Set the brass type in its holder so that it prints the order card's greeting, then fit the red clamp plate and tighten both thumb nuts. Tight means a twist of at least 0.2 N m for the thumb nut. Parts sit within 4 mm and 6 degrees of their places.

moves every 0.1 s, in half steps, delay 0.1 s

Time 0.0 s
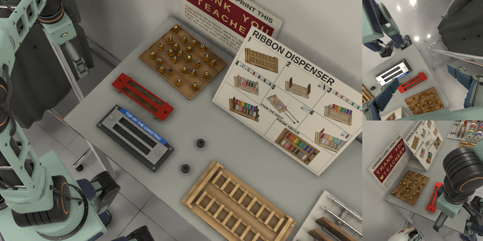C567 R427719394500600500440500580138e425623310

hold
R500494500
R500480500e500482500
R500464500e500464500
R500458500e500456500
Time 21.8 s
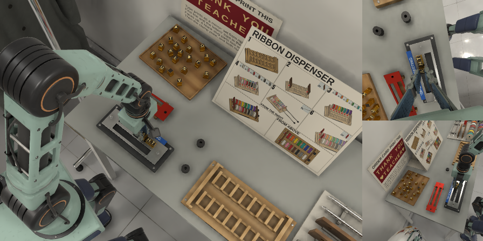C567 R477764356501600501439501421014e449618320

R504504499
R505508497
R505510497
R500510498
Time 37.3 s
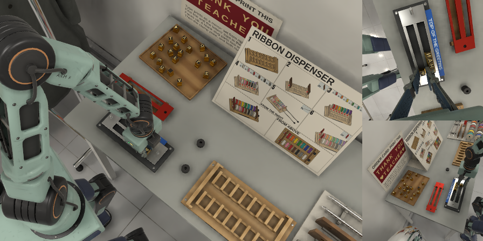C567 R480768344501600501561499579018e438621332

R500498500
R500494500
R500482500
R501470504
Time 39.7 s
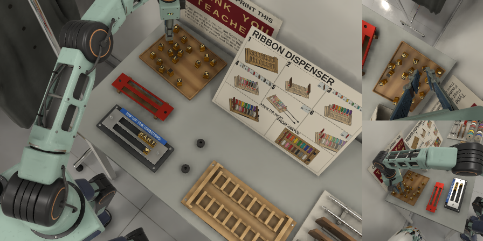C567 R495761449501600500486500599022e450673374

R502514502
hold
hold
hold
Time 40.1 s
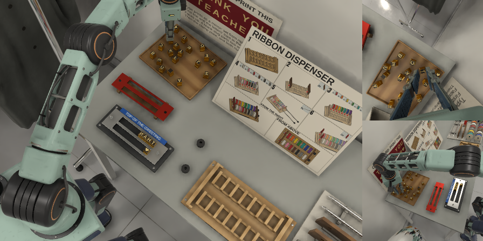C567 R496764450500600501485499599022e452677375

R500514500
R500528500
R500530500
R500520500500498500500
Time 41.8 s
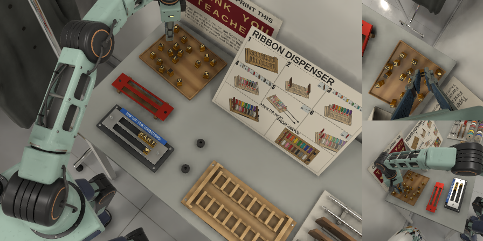C567 R495761447500600501487499599014e451673374

R481482406498520500500
R480498389498524500500
R479498381496528499500
R478498377496528501500
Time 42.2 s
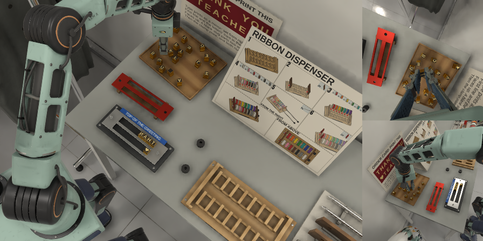C567 R491757426501600502503498600014e440651366

R476498374498528502500
R478498375498528500500
R478498377496528501500
R478500379496528501500
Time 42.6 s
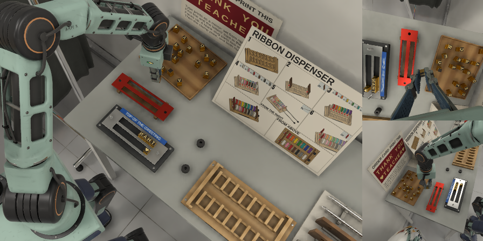C567 R486756399501600502524498597014e433635353

R478500379498528502500
R478498377498528500500
R480498379498526500500
R479500381498526502500
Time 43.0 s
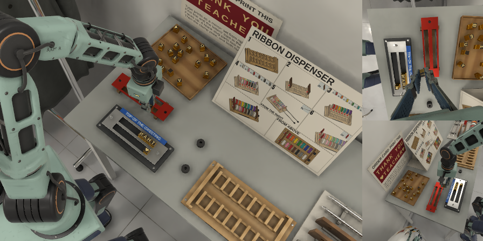C567 R480756373501600502544498590014e430624338

R481502385498526502500e493472442
R485516406498522500500e497486467
R489532433496516499500e509498495
R496536461496510499500e515508517
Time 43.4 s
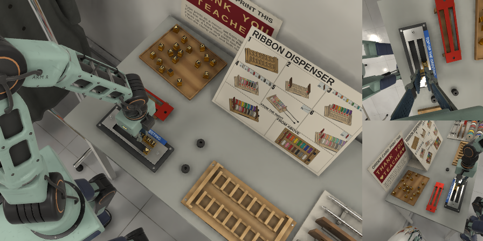C567 R476759350501600502559498581014e430617325

R498530486e514512527
R500518500e509510520
Re505504507
hold
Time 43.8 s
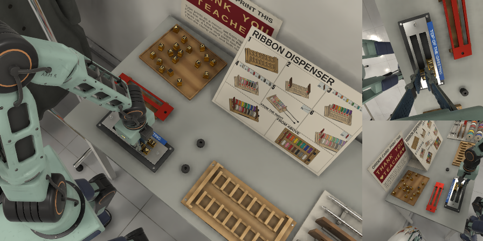C567 R475764347501600500561499579014e433619329

hold
R502504498
R505508497
R503510496
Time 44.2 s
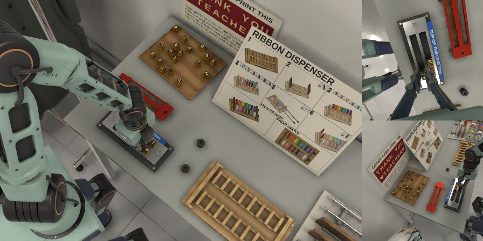C567 R476765347501600501561499579014e433619330

R500510498
hold
hold
hold
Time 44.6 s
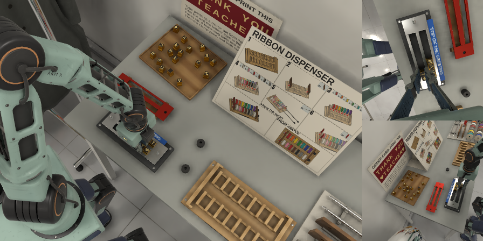C567 R476767347501600501561499579014e435620331

R502504500
R502508498500498500500
R502508498
R500504498500500500510
R500502500500500500504
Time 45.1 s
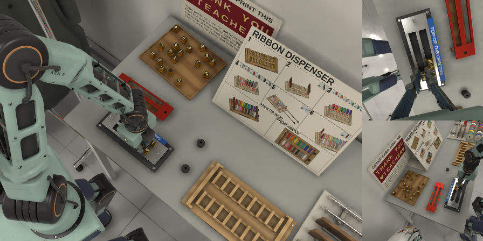C567 R476768347501600501561499580014e436621332

hold
R500500500
hold
R500498500
R500494500
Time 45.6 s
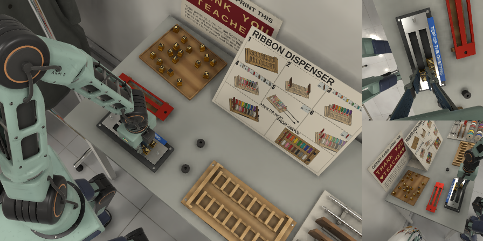C567 R476768347501600501561499580018e436621332

R500482500
R501470504500498500500
R504466527500482500500
R507470556500460500504
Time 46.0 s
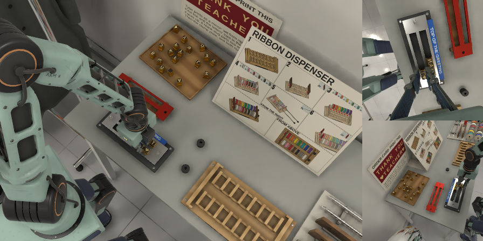C567 R477764347501600501560499580018e434619329

R512482587500438500500
R514494608498424500500
R514498620498416500500
R514498622500414500500e513534555
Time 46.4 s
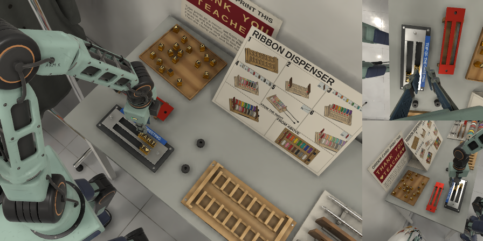C567 R479760364501600500522499598022e433621333

R514498620502416500500e516536551
R514500620502414500500
R514500622502414500500
R514498622502414500500
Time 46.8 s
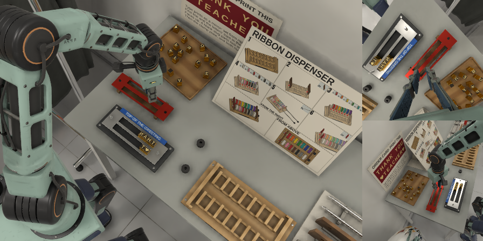C567 R482759390501600500458501591022e437629345

R515498616502418500500
R514502612504422501500
R513508595504434501500
R510514575502446498500
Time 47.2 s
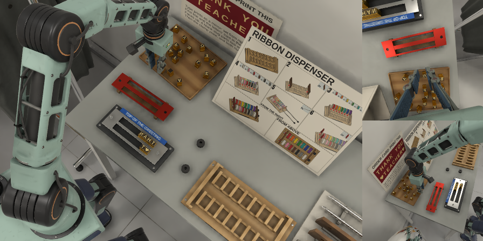C567 R486759416500600500413500549022e445640356

R505522541502470498500
R500524514
R502514500
R500504498502500500500
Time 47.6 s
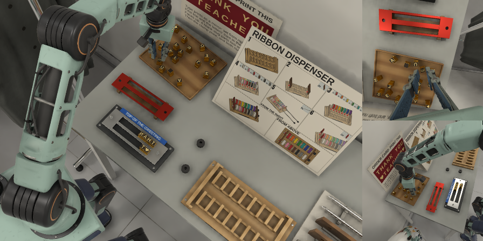C567 R487763426501600500403500525022e449648361

hold
hold
R502514502
R502528502
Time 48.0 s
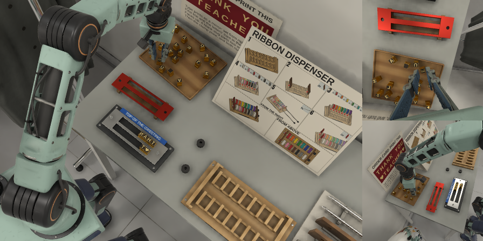C567 R487764426500600501403500525022e449648361

R500530500
R500522500
R500512500
R500506500500500500486
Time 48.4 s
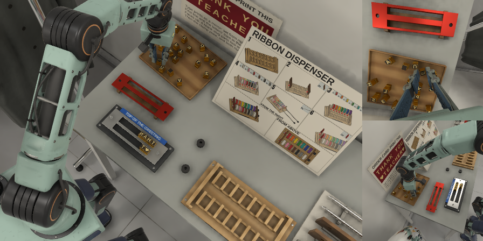C567 R488769426500600501403500525022e450651363

hold
hold
hold
hold
